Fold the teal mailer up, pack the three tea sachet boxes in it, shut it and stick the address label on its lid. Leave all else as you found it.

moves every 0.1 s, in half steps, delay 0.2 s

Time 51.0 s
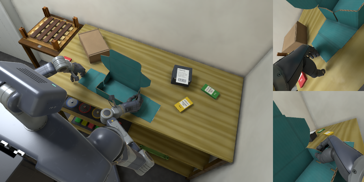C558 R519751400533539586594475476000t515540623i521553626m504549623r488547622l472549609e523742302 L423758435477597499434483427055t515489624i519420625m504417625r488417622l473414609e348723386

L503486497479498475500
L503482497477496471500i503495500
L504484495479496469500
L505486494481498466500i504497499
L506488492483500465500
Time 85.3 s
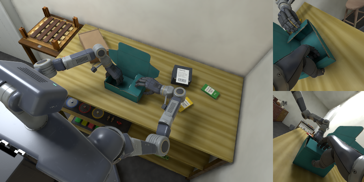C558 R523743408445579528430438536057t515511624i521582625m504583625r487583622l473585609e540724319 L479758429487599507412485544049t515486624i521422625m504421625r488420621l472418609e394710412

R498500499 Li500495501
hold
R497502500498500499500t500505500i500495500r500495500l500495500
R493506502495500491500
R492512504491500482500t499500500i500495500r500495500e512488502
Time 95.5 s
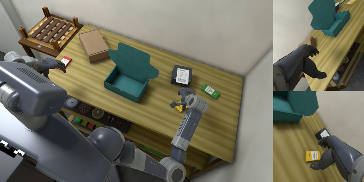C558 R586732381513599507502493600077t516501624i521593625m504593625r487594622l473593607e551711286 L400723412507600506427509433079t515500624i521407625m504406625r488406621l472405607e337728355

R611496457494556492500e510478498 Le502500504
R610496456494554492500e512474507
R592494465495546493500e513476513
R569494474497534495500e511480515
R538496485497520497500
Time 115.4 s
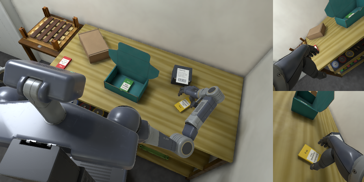C558 R591750394500600501441500581084t515497625i521596626m504596626r487596622l472597606e564715315 L384723403505600507451509413079t515500624i521407625m504406625r488406621l472405607e343730331

R498530499
R498524499
R498516499
R498506499
hold
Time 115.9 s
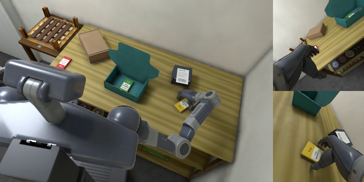C558 R591758394500600500442500581084t515497625i521596626m504596626r487596622l472597606e562719316 L384723403505600507451509413079t515500624i521407625m504406625r488406621l472405607e343730331

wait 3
Rt500503500i500496500m500496500r500495500l500496502
hold
Rt500503500i500496500m500496500r500495500l500496502
Rt500503500i500496500m500496500r500495500l501496502
Ri500496500m500496500r500495500l501495501
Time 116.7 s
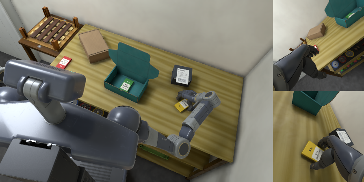C558 R591759394500600500442500581078t515500625i521592626m504593626r487592622l472594608e562719316 L384723403505600507451509413079t515500624i521407625m504406625r488406621l472405607e343730331

Rt500503500i500496500m500495500r500495500l500496501
Ri500496500m500495500r500495500l500494500
Rt500502500i500496500m500495500r500495500l500494500
Rt500502500i500496500m500495500r500495500l500495500
Rt500502500i500496500m500495500r500495500l500495500
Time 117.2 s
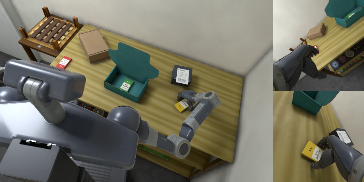C558 R591759394500600500442500581068t515504625i521586626m504586626r487585622l473585609e562719316 L384723403505600507451509413079t515500624i521407625m504406625r488406621l472405607e343730331

Rt500502500i500496500m500494500r500495500l500494500
Rt500502500i500495500m500494500r500495500
Rt500502500i500495500m500494500r500495500l500495500
Rt500503500i500495500m500494500r500495500l500495500
Rt500498500i500495500m500499500r500495500l500495500
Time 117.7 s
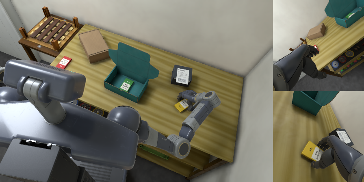C558 R591759394500600500442500581058t515506625i521580626m504578626r487577622l473577609e562719316 L384723403505600507451509413079t515500624i521407625m504406625r488406621l472405607e343730331

Ri500494499m500500499r501500500l500495500
Ri500494500r500501500l500495500
Rt500503500i500499500m500498500r500499500l500499500
Rt500509500i500499500m500496500r500499500l500501500
Rt500513500i500497499m500496499r500498500
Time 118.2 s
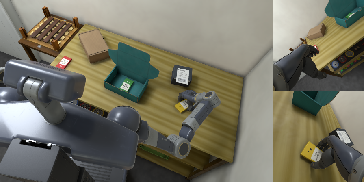C558 R591759394500600500442500581057t515503625i521574626m504576625r488575622l472569609e562719316 L384723403505600507451509413079t515500624i521407625m504406625r488406621l472405607e343730331

Rt500512500i500495499r500498499
Rt500513500i500492499m500495499l500499500
hold
hold
Ri499494499
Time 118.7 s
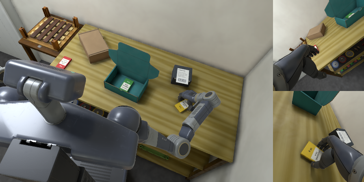C558 R591759394500600500442500581053t516506625i521574626m504573625r487573621l472570609e562719316 L384723403505600507451509413079t515500624i521407625m504406625r488406621l472405607e343730331

hold
hold
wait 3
R500484497
R500468497e511482496
R498450499
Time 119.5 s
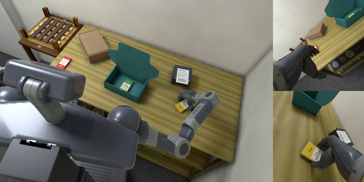C558 R591759394500600500442500581053t516506625i521574626m503573625r487573621l472570609e562718316 L384723403505600507451509413079t515500624i521407625m504406625r488406621l472405607e343730331

R498438499
R498432499
R498432499
R498432499
R490436497
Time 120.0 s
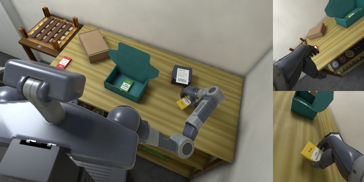C558 R591744394500600501442500581053t516506625i521574626m503573625r487573621l472570609e566712315 L384723403505600507451509413079t515500624i521407625m504406625r488406621l472405607e343730330

R461446491502506501500e502494478
R432458482502516501500
R400470474503522503500
R379476470505526504500
R372480469505526504500e454552452
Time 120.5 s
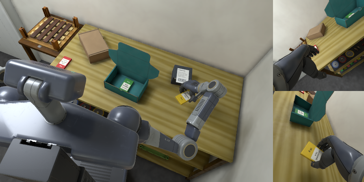C558 R581729391500600501449499586053t516506625i521574626m503573625r487573621l472570609e564714308 L384723403504600507451509413079t515500624i521407625m504406625r488406621l472405607e343730331

R369480469505526504500e456544459
R369480469505528504500e457540470
R374480470506526502500e463534482
R398484475504520501500t499512499i500494499
R427488481503514503500
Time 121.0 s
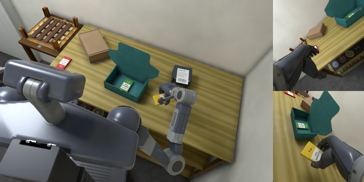C558 R546724383499600507472493596053t516506625i521574626m503573625r487573621l472570609e552726298 L384723403505600507451509413079t515500624i521407625m504406625r488406621l472405607e343730331

R462494489500508503500
R488498495
hold
hold
Rr500500501
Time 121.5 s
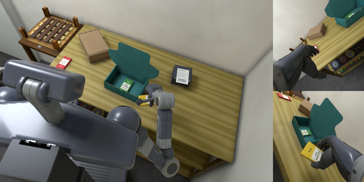C558 R532722381499600509481491598053t515506624i521574626m503573625r487573621l472570609e550728299 L384723403505600507451509413079t515500624i521407625m504406625r488406621l472405607e343730331

B500500499
B497503490
Rr500498500 B493509473
B489514456
B486518444
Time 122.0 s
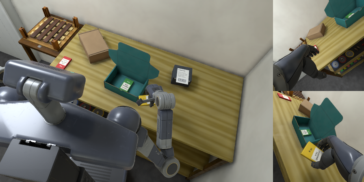C558 R533722378498600508483492598053t515506624i521574626m503574626r487574622l472570609e548728294 L385723404505600507449509414079t515500624i521407625m504406625r488406621l472405607e342730333

B484519440
B485518443
B488515452
B492510467
B496505485
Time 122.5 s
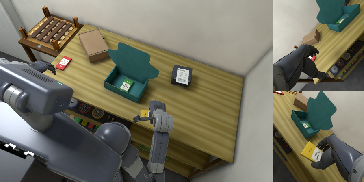C558 R534722352501600509504491600053t515506624i521574626m503574626r487573622l472570609e532728267 L395723408506600506433509427079t515500624i521407625m504406625r488406621l472405607e339730349

hold
hold
hold
hold
Rt501513500r500497499
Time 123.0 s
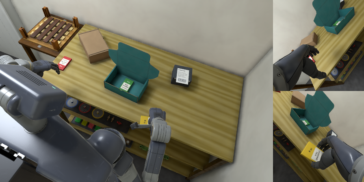C558 R534722348501600509508491599053t515506624i521574626m503574626r487573622l472570609e529728264 L397723409506600506430509429079t515500624i521407625m504406625r488406621l472405607e338730351

hold
hold
R489502522500490500500
R476506550498476499500
R462510580497462500500
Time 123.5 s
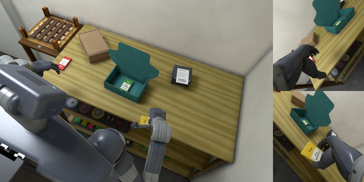C558 R534722348501600509507491599053t516506624i521574626m503573626r487572622l472570609e531728265 L397723409506600506430509429079t515500624i521407625m504406625r488406621l472405607e338730351

R452512601497454500500
R449514611497450500500
R448514613498448499500e554462610
R446512611498448499500t499513500r500499500
R445512610498448499500
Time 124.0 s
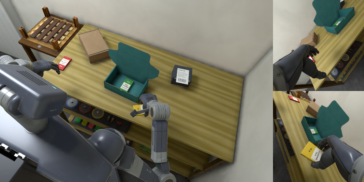C558 R523726374498600505468495595053t516506624i521574626m503573626r487572622l472570609e547720290 L397723409506600506430509429079t515500624i521407625m504406625r488406621l472405607e338730351

R446512611500448497500
R448512613500450497500
R448512613500450497500
R450512607500450497500e468452627
R458510588501460498500
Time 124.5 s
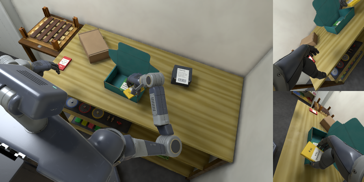C558 R508730405499600501427499568053t516506624i521574626m503573626r487573622l472570609e548709325 L397723409506600506430509429079t515500624i521407625m504406625r488406621l472405607e338730350

R470506561501472498500
R486500530500484500500
R496498507
R503498497503500500500
hold
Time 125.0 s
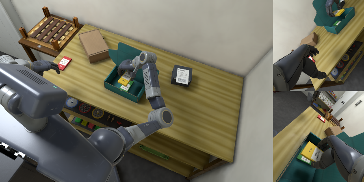C558 R500732422500600499411500545053t516506624i521574626m503573626r487573622l472570609e541702342 L397723409506600506430509429079t515500624i521407625m504406625r488406621l472405607e338730350

hold
R498500499
hold
R501508498
R503522500
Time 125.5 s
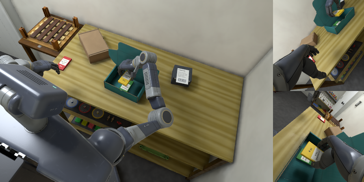C558 R500732422500600500411500546053t516506624i521574626m503573626r487573622l472570609e542703342 L397723409506600506430509429079t515500624i521407625m504406625r488406621l472405607e338730350

R503544503
R503562505
R503568503t498513500e489526494
R501562498e492522494
R501550498e492520494
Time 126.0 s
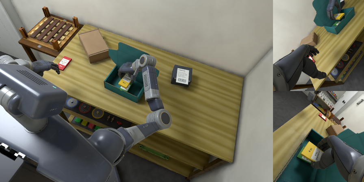C558 R501743424500600500411500546053t516506624i521574626m503573626r487573622l472570609e539708341 L397723409506600506430509429079t515500624i521407625m504406625r488406621l472405607e338730350

R500534497e494514498
R500520497
R501512498
R501506498
R500502497
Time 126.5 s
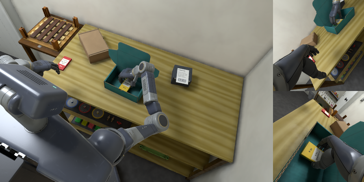C558 R501754424500600500411500546053t514506625i521574626m503573626r487573622l472570609e538712340 L397723409506600506430509429079t515500624i521407625m504406625r488406621l472405607e338730350

Rt500513500
hold
hold
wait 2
R501498496
hold
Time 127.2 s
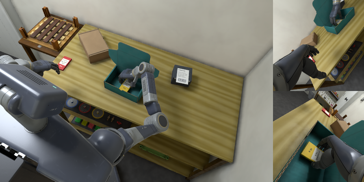C558 R501755424500600500411500546053t514506625i521574626m503573626r487573622l472570609e538712339 L397723409506600506430509429079t515500624i521407625m504406625r488406621l472405607e338730350

Rt501513500
R501498498
hold
Rt500510500i500495499 L500500500500502500500t500503500i500497500m500497500r500497500l500497499
Rt500503500i500498500m500499500r500499500 L499506517500510500500
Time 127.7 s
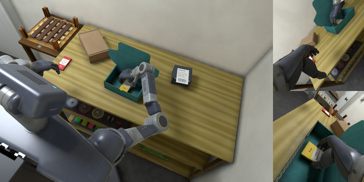C558 R501754423500600500411500546053t515506625i521574626m503573626r487573622l472570609e538712339 L397723409506600506430509429079t515500624i521407625m504406625r488406621l472405607e338730350

Rt500499500i500501500m500501500r500501500l500501500 L496514536499522502500
Rt500498500i500502500m500502500r500503500l500503500 L495524559499536502500
Rt500497500i500504500m500504500r500504500l500504500 L494532576500546503500
R500492497t500496500i500504500m500505500r500505500l500505500 L493534583499550504500
R500480497t500490500i500517500m500518500r500517500l500517500 L495534584499550504500
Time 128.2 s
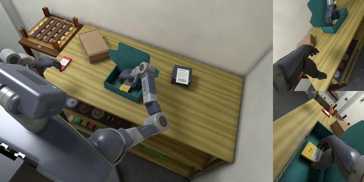C558 R501754423500600500411500546058t515503625i521576626m503576626r487575622l472572609e538712339 L396728422506600503414507450085t515503624i521404625m504403625r488404621l472404606e338727359

R499456494t500494500r500517500l501518499 L495534584500550503500
R499432492t500499499 L493534583502550504500e512454583
R501422490500502500500t500505499l501505498 L492534582502550504500e519448586
R507422485499506502500t500504500l499504499 L493534583502550504500e534448591
R526438472500518503500l499503499 L495534581503548503500e548446592
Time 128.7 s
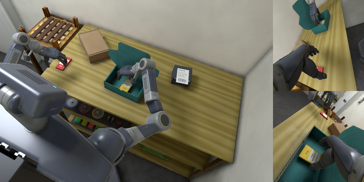C558 R501741422500600500411500546080t515498624i521593626m503593626r487593622l473591608e541707340 L394738445503600499400503496085t515503624i521404625m504403625r488403621l472404606e340715382

R547454459502532504500m501500500r501500500 L494532576503546503500
R566466446503542505500l500501500 L494526563502538504500
R578472437505550504500e537518409 L497518547503530503500
R581472434505554504500e531514406 L497510526503518503500
R579472433503554503500e520514410
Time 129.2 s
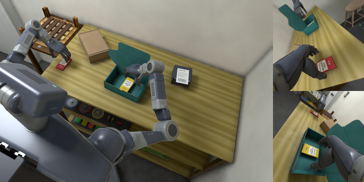C558 R515729411498600503431496572078t515500625i521593626m504593626r488594622l472595607e550708323 L393746465501600499406501535085t515503624i521404625m504403625r488403621l472404606e356701404

R579472436503552503500e511514415
R579472436505552504500e505514419
R579474436505554504500e500512425
R579474436504554501500e496508429
R579472436506552499500e494504435
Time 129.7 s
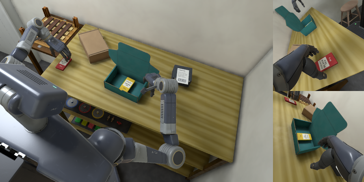C558 R537721394497600509475490596078t515500625i521593626m504593626r488594622l472594607e552713299 L393747466500600500407500537085t515503624i521404625m504403625r488403621l472404606e357700405

R578474437506552499500
R565478447503544500500
R547482459503532500500
R526490478501518498500
R509496492
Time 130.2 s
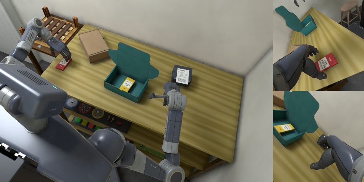C558 R555715379502599514518486597078t515500625i521593626m504593626r488594622l472594607e550715284 L393746466500600500407500537085t515503624i521404625m504403625r488403621l472404606e357700405

hold
R498500499
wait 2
L500498497
L501496496
hold
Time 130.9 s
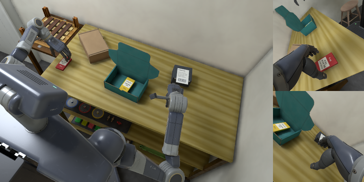C558 R557715378503599514521486597078t515500625i521593626m504593626r488594622l472594607e550714284 L393746466500600500407500537085t515503624i521404625m504403625r488403621l472404606e357700405

hold
hold
L501512498
L503524497
L503532497
L503534497
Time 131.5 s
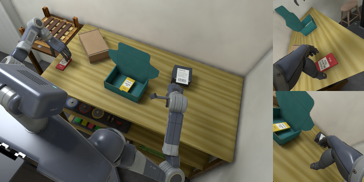C558 R557715378503599514520486597078t515500625i521593626m504593626r488594622l472594607e550714284 L393748466500600500407500537085t515503624i521404625m504403625r488403621l472404606e358701405

L503534497
L500530497
L498522499
L498516499
L500508497
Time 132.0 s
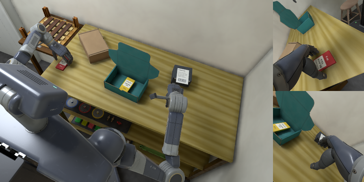C558 R557715378503599514520486597078t515500625i521593626m504593626r488594622l472594607e550714284 L394757465500600500407500537085t515503624i521404625m504403625r488403621l472404606e359704404

hold
hold
Lt500496500i500506500m500504500r500505500l500504502
Lt500495500m500505500r500506500l500505502
Lt500495500i500506500m500505500r500506500
Lt500495500i500506500m500505500r500506500l500505501
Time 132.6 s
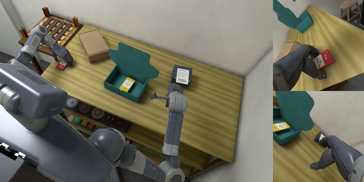C558 R557715378503599514520486597078t515500625i521593626m504593626r488594622l472594607e550714284 L394759465500600500407500537080t515501624i521407625m504405625r488406621l472406607e360705404

Lt500495500i500506500m500505500r500506500l500505501
Lt500495500i500506500m500505500r500506500l500503500
Lt500496500i500506500m500505500r500505500
Lt500496500i500506500m500505500r500505500l499497498
Lt500496500i500505500m500505500r500505500l499497498
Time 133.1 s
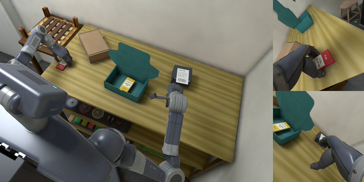C558 R557715378503599514520486597078t515500625i521593626m504593626r488594622l472594607e550714284 L394759465500600500407500537064t515494624i521416625m504413625r488415621l474417611e360705404

Lt500495500i500505500m500505500r500505500l499497498
Lt501500500i500500501m500505500r500505500l499492498
Li500499500m500505500r500499500
Lm500505500r500499500
Lt499498500i500501500m500499500r499500500
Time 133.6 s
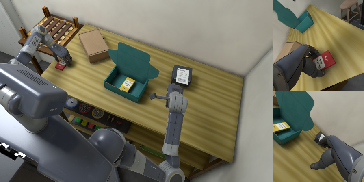C558 R557715378503599514520486597078t515500625i521593626m504593626r488594622l472594607e550714284 L394759465500600500407500537056t515492624i521420626m504421625r488422621l473414610e360705404

Lt499492500i500504500m500500499
Lt500488500i500506500m500501500r500501500
Lt500487499i500506499m500504499r500501500
Li500506499r501502500
Li500507499m500505499
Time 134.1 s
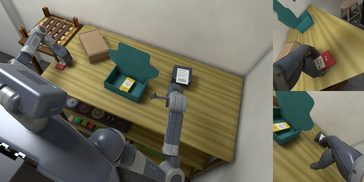C558 R557715378503599514520486597078t515500625i521593626m504593626r488594622l472594607e550714284 L394759465500600500407500537053t515489624i521421625m504421625r487421621l472410609e360705404

Lr500502500
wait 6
L498488499
L500476497
L500460497t501488499r500502500
L504452495e490480502
L526448488e490486499
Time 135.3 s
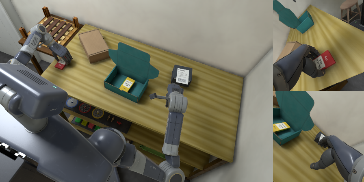C558 R557715378503599514520486597078t515500625i521593626m504593626r488594622l472594607e550714284 L394755465500600500407500537053t515490624i521422625m504422625r487421621l472410609e359704404

L553446477500502500500e496496499
L577446467e503502500
L592448462500502500500e510504503
L598448457498504499500e518502507
L600450455e525498513
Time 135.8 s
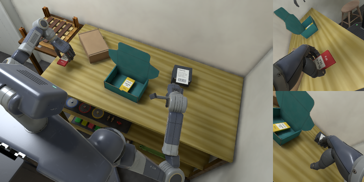C558 R557715378503599514520486597078t515500625i521593626m504593626r488594622l472594607e550714284 L407741460500600500407499538053t516490624i521422625m504422625r487422622l472410609e358702404

L601462457501502498500e531500516
L604476456501502498500e538504516
L607488456498502499500e546504517
L608496455498502499500e551506517
L608500455500504500500e557504516
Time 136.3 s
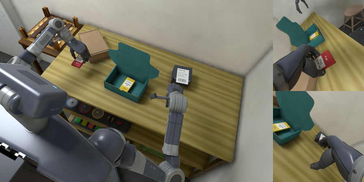C558 R557715378503599514520486597078t515500625i521593626m504593626r488594622l472594607e550714284 L435731449500600500408500540053t516490624i521422625m504422625r487422622l472410609e367703408

L608500455e560498516
L608498455501502498500e563494516
L606498453501502498500e568496512
L606498453501502498500e575494510
L608498455500502497500e579488508
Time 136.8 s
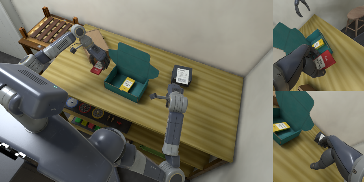C558 R557715378503599514520486597078t515500625i521593626m504593626r488594622l472594607e550714284 L465731436500600500410500543053t516490624i521422625m504422625r487422622l472410609e383702412

L608498455498504499500
L602498455
L582498464501502498500t499488499
L557498475
L527498486
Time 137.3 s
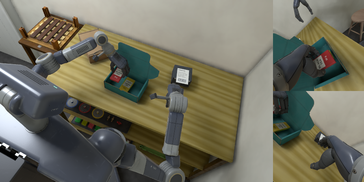C558 R557715378503599514520486597078t515500625i521593626m504593626r488594622l472594607e550714284 L495731424499600499411500545053t516490624i521422625m504422625r487422622l472410609e405699412

L507498495
hold
hold
hold
hold
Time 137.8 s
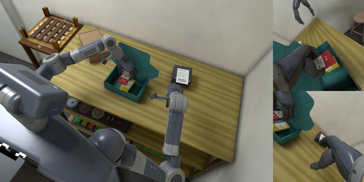C558 R557715378503599514520486597078t515500625i521593626m504593626r488594622l472594607e550714284 L501731422500600500411500545053t516490624i521422625m504422625r487422622l472410609e409698412

L494498501
hold
hold
hold
L499514502
L501530506e503506497
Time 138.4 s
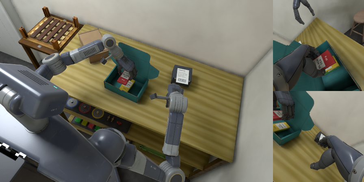C558 R557715378503599514520486597078t515500625i521593626m504593626r488594622l472594607e550714284 L500731422500600500411500545053t516490624i521422625m504422625r487422622l472410609e408699412

L501548506e502514494
L499560504e502524491
L497558500
L498544499
L497530500
